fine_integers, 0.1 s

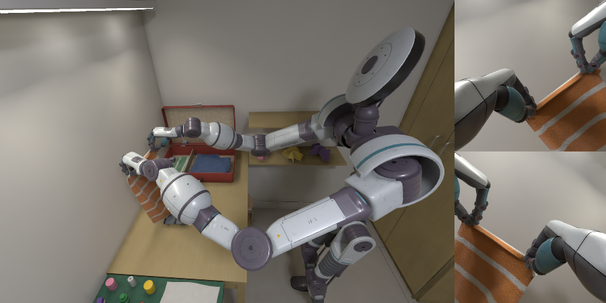R 955 -175 456, 62 3 -78, 78 4 62, 0, tips 19 49 153, 30 57 153, 6 64 155. L 987 22 454, 56 -24 -79, -73 31 -61, 0, tips 21 -49 153, 31 -60 154, 6 -63 154. Base. Camera 441 740 1056, 10 -82 -56, -99 -9 -6
95509,-17452,45565,17927,18856,6492,0,1902,4873,15280,2979,5746,15315,602,6372,15483,98689,2161,45379,-14775,22325,-7708,0,2070,-4944,15315,3057,-5982,15388,610,-6322,15441,0,0,0

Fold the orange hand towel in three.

95503,-17492,45539,17945,18835,6474,0,2490,7557,14131,2849,4253,14605,679,5366,14969,98674,2274,45368,-14780,22311,-7685,0,2435,-7711,14144,2816,-4355,14653,663,-5466,14986,7,-2,1
